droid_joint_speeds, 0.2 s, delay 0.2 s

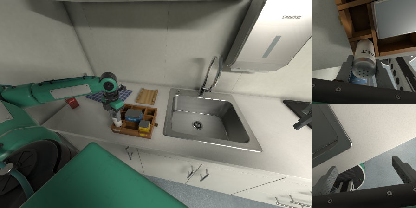R joints 105 58 -95 92 -82 97 -146, 611 -388 217, 0 0 -100, 0 -100 0, 110. L joints 98 91 -98 133 95 -97 37, 346 422 113, -15 1 -99, -9 -100 0, 41. Torso joints 670. Base. Camera 127 41 558, 64 36 -68, 49 -87 0

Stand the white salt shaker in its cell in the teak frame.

[0.00, 0.00, 0.00, 0.00, 0.00, 0.00, 0.00, 0.00, -0.13, -0.01, -0.08, -0.01, -0.14, 0.16, -0.01, 0.99, 0.000, 0.000, 0.000, 0.00]
